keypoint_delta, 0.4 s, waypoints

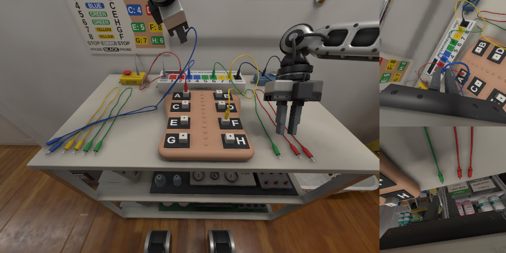R 250 264 244, -2 80 -59, 100 0 -2, 20. L -22 103 470, 23 75 62, 28 56 -78, 11. Base. Head 0 46. Camera 346, 0 72 70, 100 0 0

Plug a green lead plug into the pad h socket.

R502529500499493490499493490 L572531492527488498519512479 B500500500
